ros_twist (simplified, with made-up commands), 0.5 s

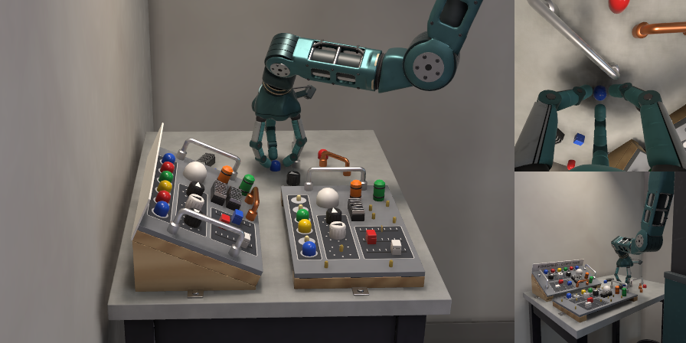R 478 -28 886, 0 0 -100, -55 84 0, 29, tips 0 -22 152, 20 12 152, -19 11 152. Base. Camera -84 1463 1546, 34 -85 -40, -93 -38 1

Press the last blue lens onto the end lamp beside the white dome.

twist: {linear: {x: 0.000, y: 0.000, z: -0.009}, angular: {x: 0.00, y: 0.00, z: 0.00}}
gripper: {position: 0.003}
thumb: {thumb_x: 0.000, thumb_y: 0.017, thumb_z: 0.000}
index: {index_x: -0.013, index_y: -0.008, index_z: 0.000}
middle: {middle_x: 0.013, middle_y: -0.008, middle_z: 0.000}
cmd_vel: {linear: {x: 0.000, y: 0.000}, angular: {z: 0.000}}
